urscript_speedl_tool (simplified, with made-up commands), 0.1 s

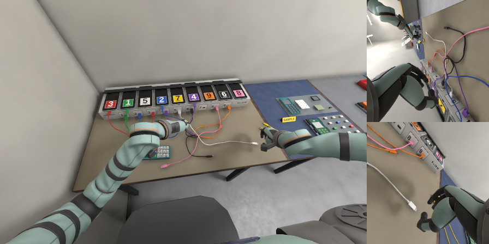R 372 529 273, 10 99 -2, 13 0 99, 14, tips 14 21 90, 14 58 92, 6 37 62. L -19 437 305, -11 66 74, -99 -1 -14, 12, tips 15 -22 90, 15 -56 91, 5 -37 63. Base. Head -9 46. Camera 1331, 2 82 58, 100 -2 0

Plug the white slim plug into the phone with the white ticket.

right: speedl(in_tool([0.041, 0.014, 0.054, 0.00, 0.00, 0.00]), a=5)
right: rq_move(232)
right: set_thumb([0.000, 0.000, 0.000])
right: set_index([0.000, 0.000, 0.000])
right: set_middle([0.000, 0.000, 0.000])
left: speedl(in_tool([0.000, 0.000, 0.000, 0.00, 0.00, 0.00]), a=5)
left: rq_move(217)
left: set_thumb([0.000, 0.000, 0.000])
left: set_index([0.000, 0.000, 0.000])
left: set_middle([0.000, 0.000, 0.000])
set_base([0.000, 0.000, 0.00])
set_head([0.00, 0.00])
